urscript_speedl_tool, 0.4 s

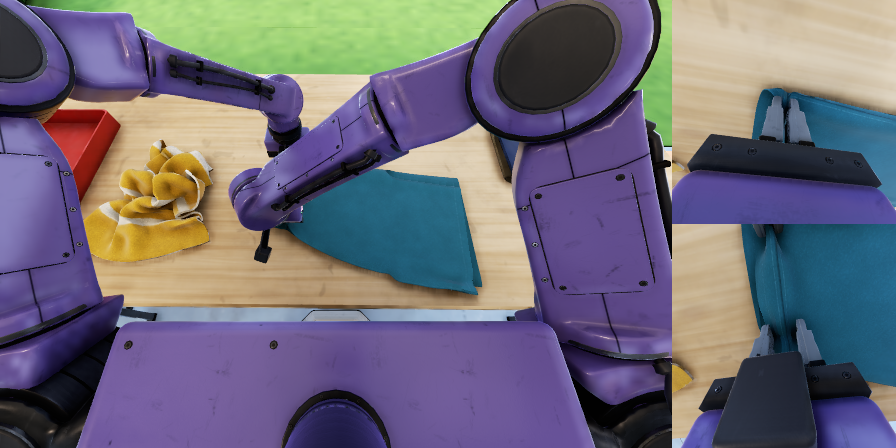R -113 518 275, 1 93 37, 100 0 -2, 35. L -106 525 412, 0 100 0, 100 0 -2, 10. Base. Head 0 64. Camera 543, 0 90 44, 100 0 0

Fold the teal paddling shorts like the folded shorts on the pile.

speedl(in_tool([-0.007, -0.029, -0.007, -0.10, 0.00, -0.04]), a=5) # right
rq_move(103) # right
speedl(in_tool([0.000, 0.000, 0.000, 0.00, 0.00, 0.00]), a=5) # left
rq_move(241) # left
set_base([0.000, 0.000, 0.000])
set_head([0.00, 0.00])
